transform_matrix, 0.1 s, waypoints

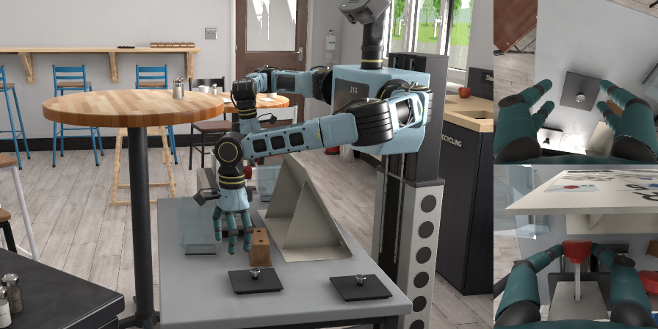R 333 -224 197, -14 3 -99, 17 99 1, 35, tips 19 -23 130, 19 28 136, -19 73 127, -19 -74 127. L 563 267 131, 0 1 -100, 7 -100 -1, 66, tips 18 41 131, 19 -41 131, -19 -42 131, -19 41 131. Base. Camera 925 1404 633, -32 -91 -26, -94 33 1
right matrix: -0.975 0.170 -0.142 0.333 0.168 0.985 0.031 -0.224 0.145 0.007 -0.989 0.197; gripper: 0.035; thumb: 0.019 -0.023 0.130; index: 0.019 0.028 0.136; middle: -0.019 0.073 0.127; ring: -0.019 -0.074 0.127
left matrix: 0.997 0.073 -0.004 0.563 0.073 -0.997 0.006 0.267 -0.004 -0.007 -1.000 0.131; gripper: 0.066; thumb: 0.018 0.041 0.131; index: 0.019 -0.041 0.131; middle: -0.019 -0.042 0.131; ring: -0.019 0.041 0.131
base: 0.000 0.000 0.000

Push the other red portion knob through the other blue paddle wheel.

right matrix: -0.978 0.171 -0.118 0.364 0.170 0.985 0.021 -0.230 0.120 0.000 -0.993 0.197; gripper: 0.019; thumb: 0.019 -0.014 0.128; index: 0.019 0.010 0.132
left matrix: 0.997 0.080 -0.005 0.563 0.080 -0.997 0.005 0.267 -0.004 -0.006 -1.000 0.131; ring: -0.019 0.042 0.131
base: 0.000 0.000 0.001
